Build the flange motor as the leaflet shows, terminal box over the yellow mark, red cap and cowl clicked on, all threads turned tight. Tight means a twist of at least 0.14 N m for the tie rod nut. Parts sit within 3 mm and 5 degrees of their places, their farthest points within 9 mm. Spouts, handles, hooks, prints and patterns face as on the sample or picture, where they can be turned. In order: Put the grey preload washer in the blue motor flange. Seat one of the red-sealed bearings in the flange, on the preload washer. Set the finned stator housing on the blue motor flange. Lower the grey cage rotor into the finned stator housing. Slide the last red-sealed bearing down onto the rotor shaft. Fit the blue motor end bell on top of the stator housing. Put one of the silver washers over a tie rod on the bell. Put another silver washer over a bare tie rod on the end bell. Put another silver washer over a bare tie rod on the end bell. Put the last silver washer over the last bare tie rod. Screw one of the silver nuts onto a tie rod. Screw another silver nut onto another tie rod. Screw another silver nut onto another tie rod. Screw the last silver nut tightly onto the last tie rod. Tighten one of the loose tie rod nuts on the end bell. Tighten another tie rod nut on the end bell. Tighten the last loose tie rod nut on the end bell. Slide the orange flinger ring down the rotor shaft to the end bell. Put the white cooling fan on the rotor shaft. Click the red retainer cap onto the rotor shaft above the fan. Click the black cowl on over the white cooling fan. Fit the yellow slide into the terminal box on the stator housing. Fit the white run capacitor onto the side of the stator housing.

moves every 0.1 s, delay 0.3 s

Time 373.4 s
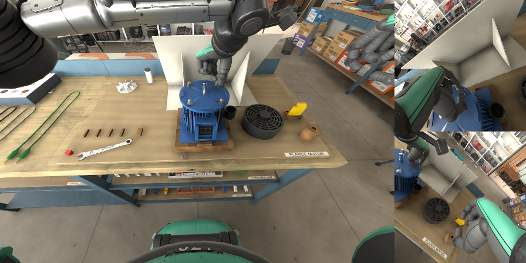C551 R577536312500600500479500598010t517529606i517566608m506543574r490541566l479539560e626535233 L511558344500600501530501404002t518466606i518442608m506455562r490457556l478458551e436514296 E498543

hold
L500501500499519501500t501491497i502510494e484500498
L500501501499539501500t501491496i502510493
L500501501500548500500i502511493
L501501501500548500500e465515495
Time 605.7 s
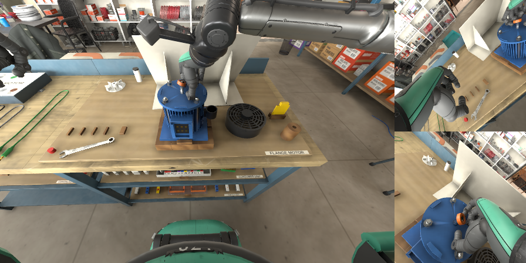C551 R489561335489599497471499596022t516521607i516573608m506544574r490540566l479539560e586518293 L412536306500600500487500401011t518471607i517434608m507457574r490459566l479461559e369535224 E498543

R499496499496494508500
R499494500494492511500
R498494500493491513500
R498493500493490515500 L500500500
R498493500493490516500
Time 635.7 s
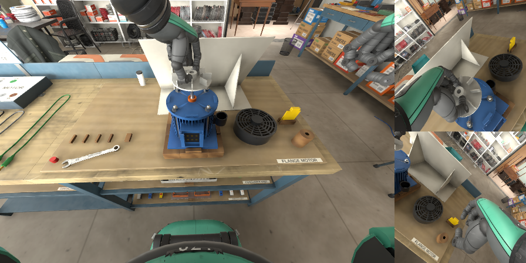C551 R577536313500600500479500598011t517528606i517566608m506543574r490540566l479539560e626532231 L494544327515599494464500407008t518470607i518438609m507455563r490457556l478458551e398501274 E498543

L499509500500502498500
L499512500500502498500
L499512500500502499500
L499510500
L500508500
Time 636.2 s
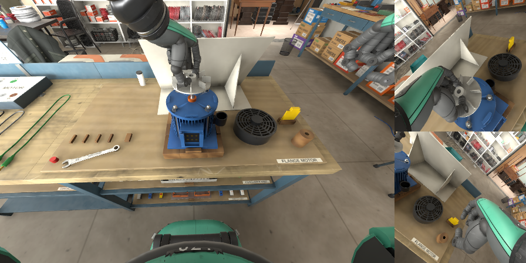C551 R577536313500600500479500598011t517528606i517566608m506543574r490540566l479539560e626532231 L494547327517598494462501407008t518470607i518438609m507455563r490457556l478458551e397502274 E498543

L501506500
L500505500
L500505499500500500500
hold
hold
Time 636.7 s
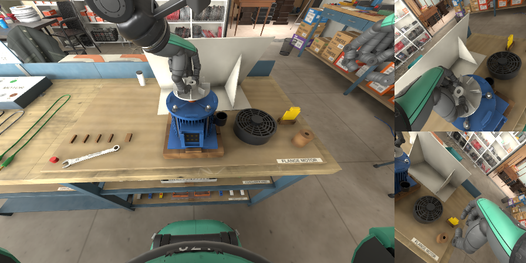C551 R577536313500600500479500598011t517528606i517566608m506543574r490540566l479539560e626532231 L494551327518598494461501408008t518470607i518438609m507455563r490457556l478458551e396504275 E498543

hold
L499505500500498500500
L499507500500496500500
L499508500500499500500
L500509500499503501500
L500510500499506501500e500502501
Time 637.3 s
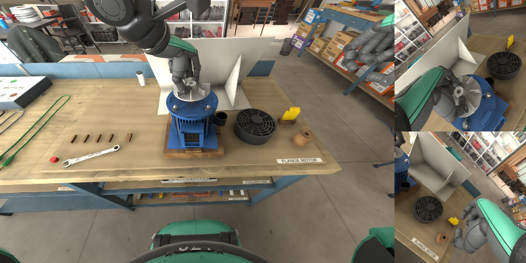C551 R577536313500600500479500598011t517528606i517566608m506543574r490540566l479539560e626532231 L494552327518598495462502408008t518470607i518438609m507455563r490457556l478458551e396505275 E498543

L500511500499506501500
L499511500499501500500
L499511500499496500500
L499511500499494501500
L499512500499494501500
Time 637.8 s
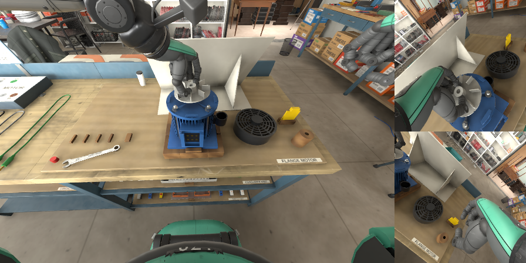C551 R577536313500600500479500598011t517528606i517566608m506543574r490540566l479539560e626532232 L494554327518598494458502409008t518470607i518438609m507455563r490457556l478458551e396505275 E498543

L499512500500499501500
L499512500499504501500
L499512500499506501500
L499512501499505500500
L499512500499501500500
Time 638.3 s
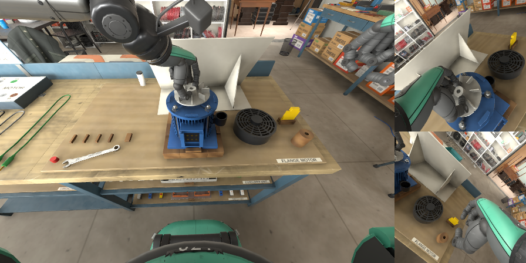C551 R577536313500600500479500598011t517528606i517566608m506543574r490540566l479539560e626532232 L494556327518598495463503407008t518470607i518438609m507455563r490457556l478458551e396505275 E498543

L499512500499497500500
L499514500499497501500
L500513500
L500513500
hold
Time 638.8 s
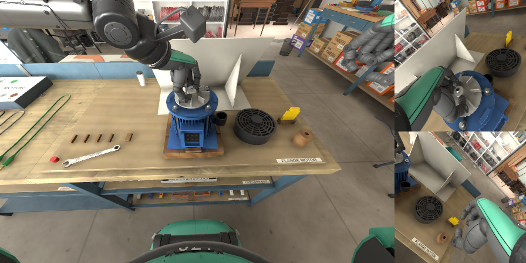C551 R577536313500600501479500598011t517528606i517566608m506543574r490540566l479539560e626532232 L494558328519598495460503409008t518470607i518438608m507455563r490457556l478458551e395507276 E498543

hold
L499510500
L499506500
L500503500
L500501500t501482491i503518490
